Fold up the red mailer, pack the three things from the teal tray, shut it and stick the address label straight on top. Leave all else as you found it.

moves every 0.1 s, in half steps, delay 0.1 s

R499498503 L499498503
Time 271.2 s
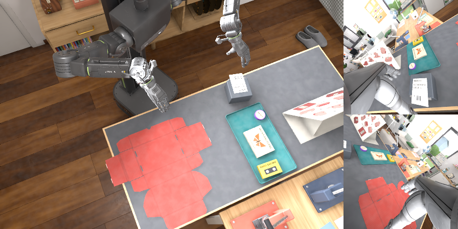C569 R490788377500600500576500435080t513490603i518589604m503590605r489590602l476588586e397750397 L582798439500600500424500565081t513510603i518411604m503410605r489410602l476412586e568753531

B499499497
B498496487
B496491475
B493486462
B490482451
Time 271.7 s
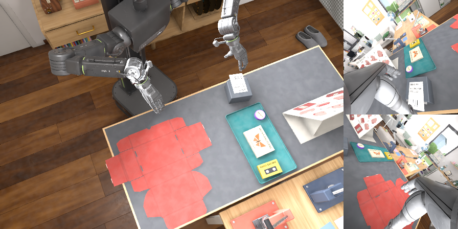C569 R483788375500600500573500431080t513490603i518589604m503590605r489590602l476588586e391750398 L577798432500600500427500569081t513510603i518411604m503410605r489410602l476412586e567753526

B488479440
B487477432
B485475426
B484473423
B484472421
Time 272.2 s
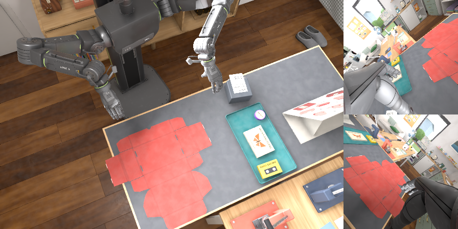C569 R438788368500600500555500416080t513490603i518589604m503590605r489590602l476588586e358750411 L543798401500600500445500584081t513510603i518411604m503410605r489410602l476412586e557753496

B485473422
B485474425
B486476430
L504500505 B488478437
B490481446
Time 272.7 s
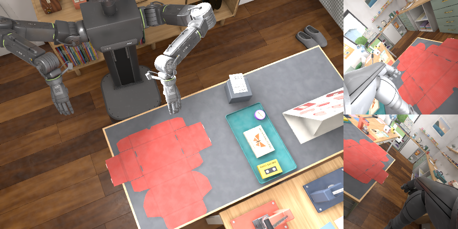C569 R387788373500600500530500405080t513490603i518589604m503590605r489590602l476588586e321750437 L497797376500600500470500595081t513510603i518411604m503410605r489410602l476412586e537753464

B492485457
B494489469
B496493482
hold
hold
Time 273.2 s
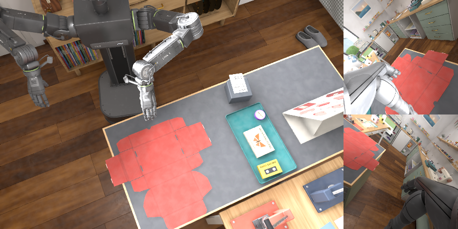C569 R365788380500600500518500402080t513490603i518589604m503590605r489590602l476588586e306749453 L475797370500600500482500598081t513510603i518411604m503410605r489410602l476412586e523753450

hold
hold
hold
hold
hold
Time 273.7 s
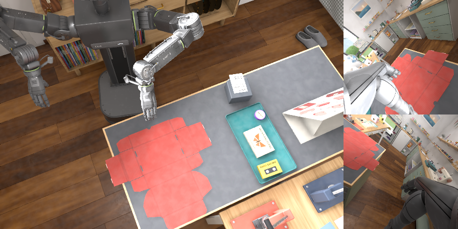C569 R366788380500600500518500402080t513490603i518589604m503590605r489590602l476588586e305750454 L475798370500600500482500598081t513510603i518411604m503410605r489410602l476412586e522753450

hold
hold
Lt509494502i500496498m500498500
Lt536473499i502487494m500491498r500496499l500499499
Lt550447486i503476485m500482495r499490496l497495497
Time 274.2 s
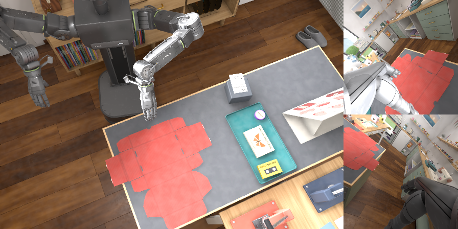C569 R366788380500600500518500402080t513490603i518589604m503590605r489590602l476588586e305750454 L475798370500600500482500598081t518507604i518410604m503409605r489410602l476412586e522753450

Lt538428469i504474481m500471488r497477487l493490492
Lt501427460i503481483m500474486r496475483l492488489
Lt485452472m500483489l493489489
Lt486479487i501496496l496494494
Lt491494499i501498498m500502502r500497497
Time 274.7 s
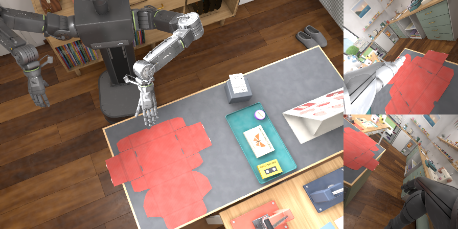C569 R366788380500600500518500402080t513490603i518589604m503590605r489590602l476588586e305750454 L475798370500600500482500598026t554418565i522383586m503375590r486382585l468401576e522753450

Lt495504507i501507506m501536517r501513510l499502501
Lt491510511i502517513m501578503r503558516l504530514
Lt485515512i502521514m501582469r506585487l511562501
Lt481514508i502514509m501552449r505569457l514563472
Lt486507504i501508504r503530451l506539460
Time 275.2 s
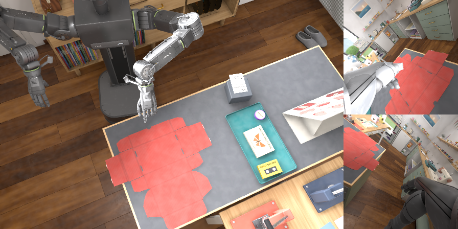C569 R366788380500600500518500402080t513490603i518589604m503590605r489590602l476588586e305750454 L475798370500600500482500598000t538427577i524400598m504460581r490455589l477447585e522753450

Lt493502499i500506503m500502484l504509470
Lt498503501m500500495l503499489
Ll501499496
Rt509506502i500504498m500502500 Lt500503501r500500499
Rt536527499i501513494m500509498r500505498l500501499 Lt500501500
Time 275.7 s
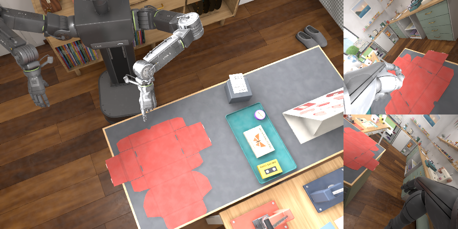C569 R366788380500600500518500402080t513490603i518589604m503590605r489590602l476588586e305750454 L475798370500600500482500598000t528434579i524408602m505466554r491468550l481469547e522753450

Rt550553486i503524485m500518495r499510496l497505497
Rt538572469i504526481m500529488r497523488l493510492
Rt501573460i504519483m500526486r496525484l492512489
Rt486548472r497516489l493511489
Rt486521487i501504496m500507494r499507494l496506494
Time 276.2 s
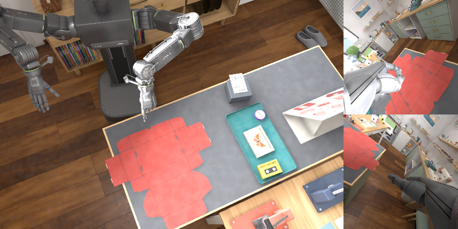C569 R366788380500600500518500402033t562573571i522616587m503622593r486616589l470597579e305750454 L475798370500600500482500598000t528434579i524408602m505466554r491468549l481469546e522753450

Rt491506499i501502498m501498501r500503496
Rt494497507i501493506m501470515r501486509l499498501
Rt490491511i502483513m501425506r503442514l504470514
Rt484485512i502479514m501416469r505416486l511438501
Rt482487508i501486508m500442451r505432457l514437472
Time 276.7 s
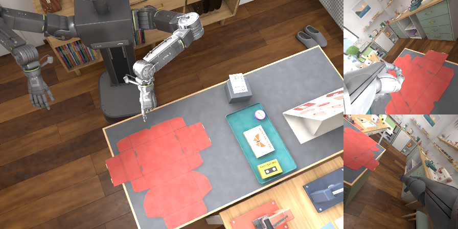C569 R366788380500600500518500402000t544578574i524606594m504570604r488581601l470583586e305750454 L475798370500600500482500598000t528434579i524408602m505466554r491468549l481469546e522753450

Rt487491503i500492504m500481462r503470451l506462460
Rt493495501i500495503l505491470
Ri500496502m500500495r500501491l503500491
Rt500498501m500501496l501501496
R496498501
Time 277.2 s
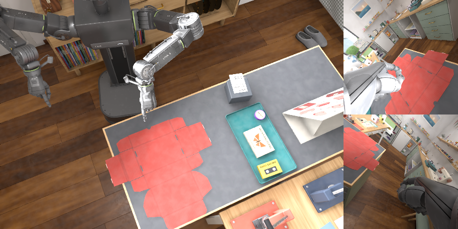C569 R366788380500600500518500402000t527567579i524593602m504533556r492531550l482531548e305750454 L475798370500600500482500598000t528434579i524408602m505466554r491468549l481469546e522753450

R485500495499504496500t500499500
R469500486496510491500l500500499e484522508
R448504475494516483500e473538513
R427512466493522477500e463556516
R410524455493526471500e456578515
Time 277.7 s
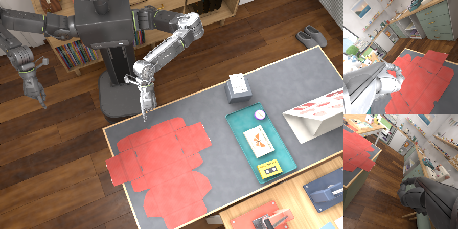C569 R360789377506600498513497401000t527566579i524592602m504534554r492532550l481531546e303753455 L475798370500600500482500598000t528434579i524408602m505466554r491468549l481469546e522753450

R403544448493528464500e455598511
R405566442494530462500e458618501
R422592436495526459500e466632490
R449618430499522460500e478642470
R491640422503514463500e496652446
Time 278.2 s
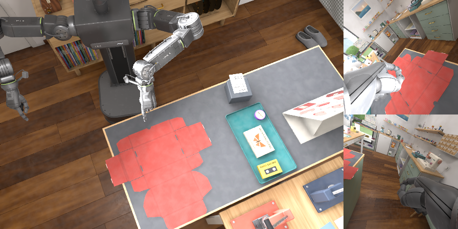C569 R343800365532594491492493401000t527566579i524592602m504534554r492532550l481531546e294774457 L475797370500600500482500598000t528434579i524408602m505466554r491468549l481469546e522753450

R545654416504504466500e518652420
R602658414504494473500e542642398
R656648416502482482500e568624377
R704630423498472494500e592598361
R737606436493462505500e613566354
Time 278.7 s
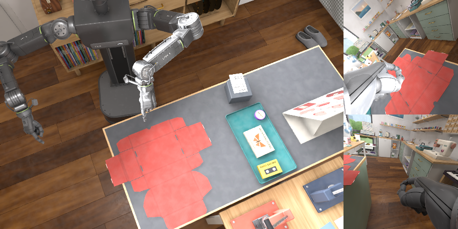C569 R357831347551586495493498400000t527566579i524592602m504534554r492532550l481531546e298803441 L475798370500600500482500598000t528434579i524408602m505466554r491468549l481469546e522753450

R753582456486456514500e625534357
R753556473479452523500e634502365
R739538487471452530500e637476378
R716522498467452536500e637454394
R684510504464456540500e630444414
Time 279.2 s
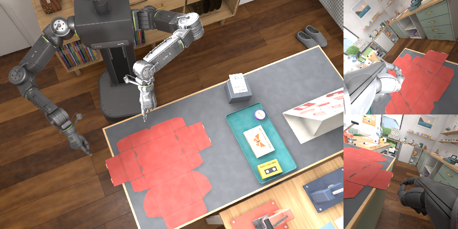C569 R406846339541591501525490404000t527566579i524592602m504534554r492532550l481531546e322810413 L475798370500600500482500598000t528434579i524408602m505466554r491468549l481469546e522752450

R650502506461460539500e616438434
R619496503462464536500e605436449
R591492501465470533500e589440464
R565492501471478526500e572454474
R541492501479484519500e552468484
